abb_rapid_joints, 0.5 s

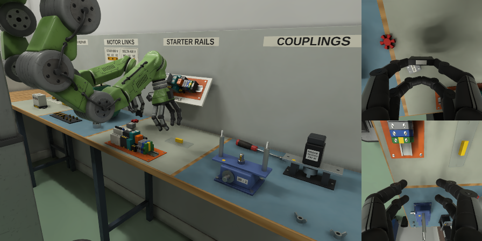R joints -3 -31 66 84 92 159 105, 414 -250 139, 3 -28 -96, 100 1 3, 56, tips 18 -36 147, 18 36 147, -18 36 146, -18 -36 146. L joints -9 -6 68 43 140 121 -131, 555 117 103, 11 -4 -99, -14 -99 3, 42, tips 19 28 146, 18 -30 146, -18 -4 139, -18 5 139. Torso joints 739. Base. Camera -258 -831 439, 75 59 -30, 62 -79 1
T_ROB_R: MoveAbsJ [-3.0,-31.0,66.5,83.6,92.3,158.9,104.6], vmax, fine, tool0;
T_ROB_R: g_MoveTo 56.4;
T_ROB_R: Set_thumb [18.3,-36.0,146.7];
T_ROB_R: Set_index [18.4,36.5,146.6];
T_ROB_R: Set_middle [-18.4,35.9,146.4];
T_ROB_R: Set_ring [-18.4,-35.9,146.5];
T_ROB_L: MoveAbsJ [-8.9,-6.2,67.8,43.3,139.7,121.4,-130.5], vmax, fine, tool0;
T_ROB_L: g_MoveTo 42.2;
T_ROB_L: Set_thumb [19.5,27.8,145.9];
T_ROB_L: Set_index [18.4,-30.5,146.3];
T_ROB_L: Set_middle [-18.4,-4.3,138.6];
T_ROB_L: Set_ring [-18.4,4.6,138.7];
Set_torso [738.6];
Set_base [0.0,0.0,0.0];

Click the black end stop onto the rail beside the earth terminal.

T_ROB_R: MoveAbsJ [23.9,-32.1,73.7,80.4,101.8,158.7,82.0], vmax, fine, tool0;
T_ROB_R: g_MoveTo 56.1;
T_ROB_R: Set_thumb [18.3,-36.6,146.4];
T_ROB_R: Set_index [18.4,36.7,146.6];
T_ROB_R: Set_middle [-18.4,36.3,146.5];
T_ROB_R: Set_ring [-18.4,-36.4,146.5];
T_ROB_L: MoveAbsJ [-24.2,-9.6,68.0,49.3,129.4,131.4,-93.2], vmax, fine, tool0;
T_ROB_L: g_MoveTo 27.8;
T_ROB_L: Set_thumb [18.1,-21.4,115.4];
T_ROB_L: Set_index [18.4,33.8,96.4];
T_ROB_L: Set_middle [-18.4,31.5,108.9];
T_ROB_L: Set_ring [-18.4,-31.6,108.1];
